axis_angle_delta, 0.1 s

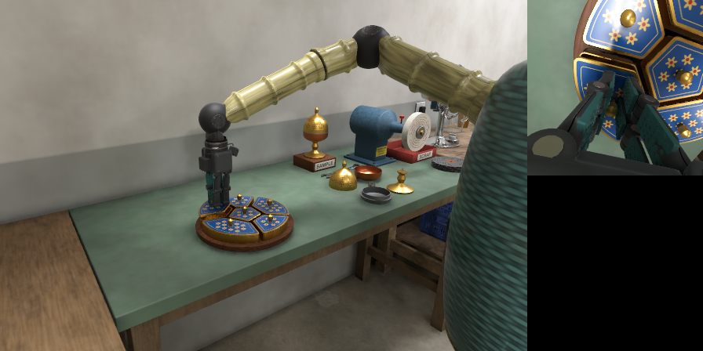R 802 4 79, 1 0 -100, -97 24 -1, 13. Base. Camera 94 673 499, 59 -73 -34, -78 -63 -1

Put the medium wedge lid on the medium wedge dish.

position: -0.1 -0.2 -0.2; gripper: 0.1
